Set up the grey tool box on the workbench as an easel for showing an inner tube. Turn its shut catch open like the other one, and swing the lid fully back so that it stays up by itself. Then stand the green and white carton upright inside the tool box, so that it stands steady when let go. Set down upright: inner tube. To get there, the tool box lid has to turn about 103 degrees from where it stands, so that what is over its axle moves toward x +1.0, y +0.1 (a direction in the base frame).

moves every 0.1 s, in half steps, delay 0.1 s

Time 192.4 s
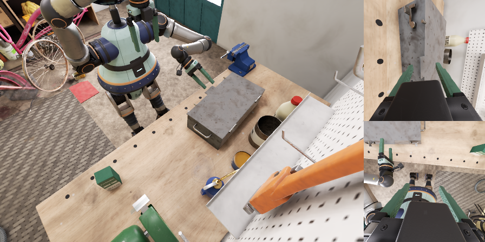C557 R463605402500600500427500431080e398573398 L533677420571555457547417472061e531667499

L527516484e496510507
L534516479e493520508
L531510479500502500500e495514503
L524486484
L515460489500500500504
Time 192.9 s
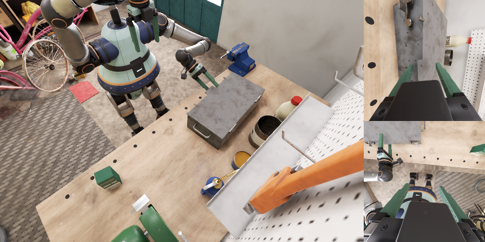C557 R463605402501600500427500431080e398573398 L540680416571555456547417471061e530670500

L508440491500500500500
L509426489498500499505
L515412486e513456469
L521404481500500497504
L529402472500502497500
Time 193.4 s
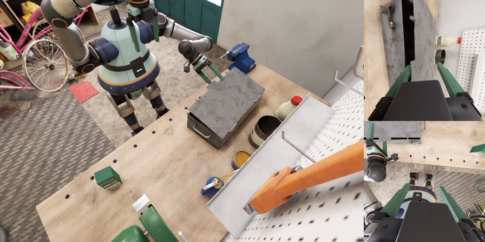C557 R463605402500600500427500431080e398573398 L543664413571555456547417471070e532663494

L537404463498504499504
L547412451498506499500
L556426440498508499500e500450466
L564440431498510499500
L568454427498512499500
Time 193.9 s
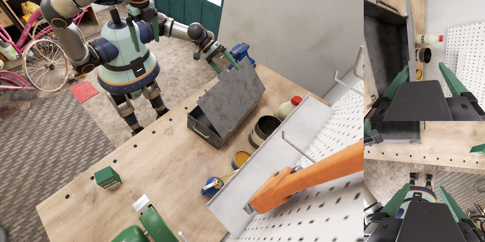C557 R463605402501600500427500431080e398573398 L555640402570555453545416469079e533649483

L569470425498512499500
L568482427498512499500
L564496431498510499500
L555504442497508497500e488482468
L547510451e488486474
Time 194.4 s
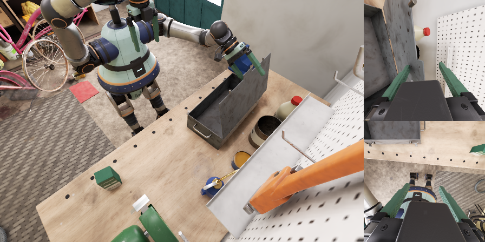C557 R463605402501600500427500431080e398573398 L573632383564555446542416465078e529641471

L539512460498504499500e488490474
L533512468e485490477
L528510474
L524506478500500497500
L518502482
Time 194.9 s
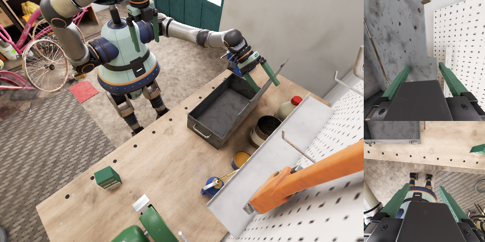C557 R463605402500600500427500431080e398573398 L584634372563554444540416464078e526637464

L509500489
hold
hold
R493512486498500499500e486506483 L491490511
R483524467495502496500e471510460 L479476521
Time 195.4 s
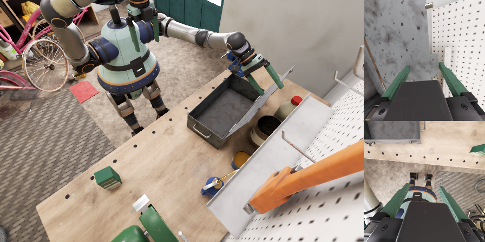C557 R463605402500600500427500431080e398573398 L586634370564553444539415465078e524635461

R470540443491504492500e451518437 L467464530
R460554424487506491500e432522434 L462460541
R455562414485506490500e424528438 L468470559
R453566410484506489500e422538434 L475482579
R453566410484506489500 L485502595
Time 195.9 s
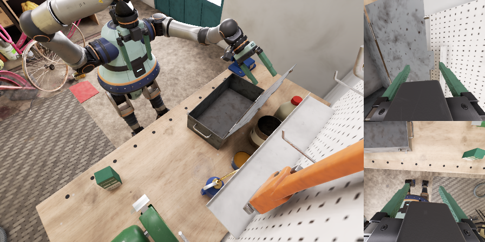C557 R455617386507599491425499434080e383578383 L578626380564553444539415465078e528637469

R453566410485506490500e459524471 L493516604e531532593
R453566410485506490500e427552456 L496524610
R450566410485506487500e426574445 L496524612500500503500
R449568406485506487500 L494522608
R453564410484506489500 L496522607
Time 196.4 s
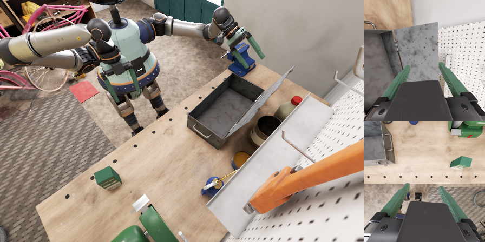C557 R443636361517596476421499439080e363592368 L575629408564552444539415465078e536645494

R454564413482506490500e436578474 L497522611
R452566409484506491500e437586478 L497520605
R450566407485506490500e437582491 L496516581
R452566409484506489500 L497512556
R453566410484506489500 L501506530
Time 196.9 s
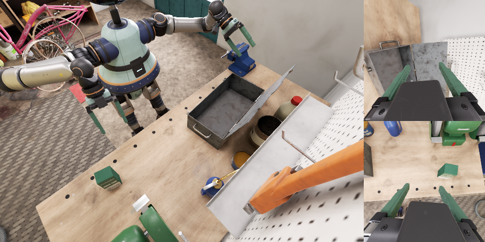C557 R430653336525589461417499444080e345613362 L573634435564553444539415465078e533649522

R453566410484508489500
R452564412484508491500
R457556418484506491500
R467544437488504492500
R478528458492502493500
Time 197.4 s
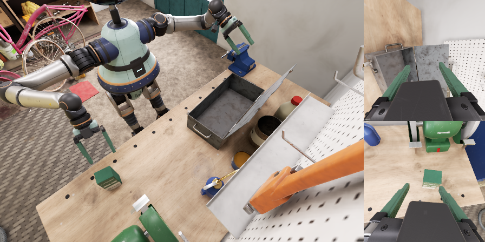C557 R418671312531579448414499449080e332633366 L573634438564553444539415465078e532648526

R488514480
R495504493
R498500499499502502500
hold
R502500501500500500500
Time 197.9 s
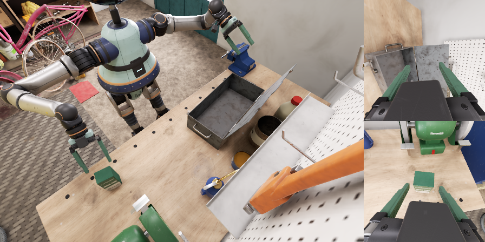C557 R414675307532577444413500450080e329636367 L573634438564553444540415465078e532648526

R503500500
R509508489
R517520477
R522536469
R523546464e527496478
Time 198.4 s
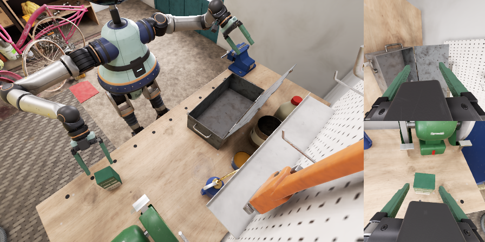C557 R416677304532577444413500450080e332634366 L573634438564553444540415465078e532648526

R520548464
R517544467
R515532476
R510522485
R505512491
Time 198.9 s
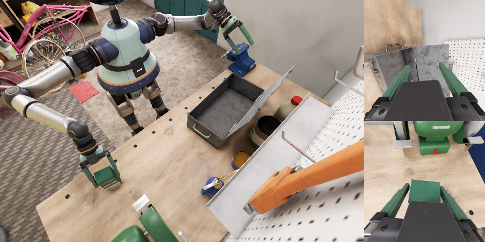C557 R422688295532577444413500450080e339633360 L573634438564553444540415465078e532648526

hold
hold
R500500500500500500480
R500500500
hold
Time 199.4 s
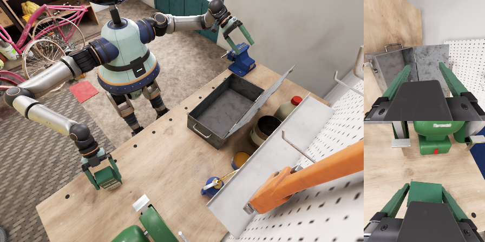C557 R422690294532576444413500450078e340633360 L573634438564553444540415465078e532648526

hold
hold
hold
R500500500500500500495
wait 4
R502480501
R506458505
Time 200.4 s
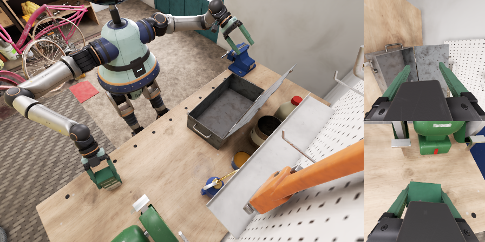C557 R422690294532577444413500450064e340633360 L573634438564553444540415465078e532648526

R525438516500498500500
R548428530500496500500
R566426540500496500500
R575430548500494500500e544458485
R579432552500492500500e551454486
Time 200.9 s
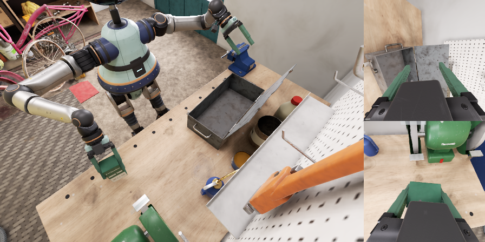C557 R433673302534577445415500448064e345628358 L573634438564553444540415465078e532648526

R579434552500494500500e554454489
R582440555501494498500e562456490
R587446556500492500500e569456493
R591456560500492500500e574458497
R594462562498492499500e581460501
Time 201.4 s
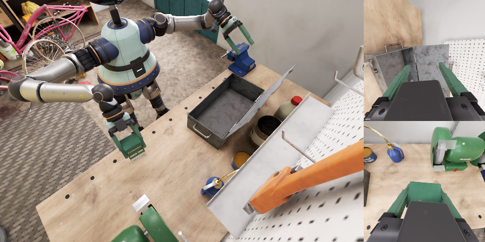C557 R456657317537577448419500442064e361616355 L573634438564553444540415465078e532648526

R600470565500492497500e585464505
R600480565500492500500e592470510
R600488567500492500500e593478514
R602494569500490500500e594484520
R602498569500490497500e594488525
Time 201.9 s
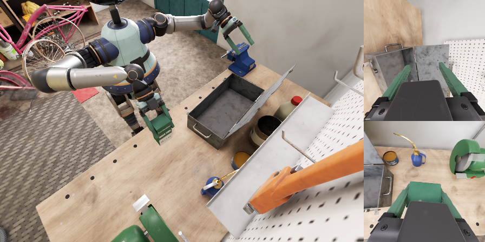C557 R483651335541577450423500436064e385607357 L573634438564553444540415465078e532648526

R602500569500492497500e595494531
R605498568500492500500e598498539
R605498568500490500500e599504545
R602500569498490499500e592508552
R602500569498490499500e593514561
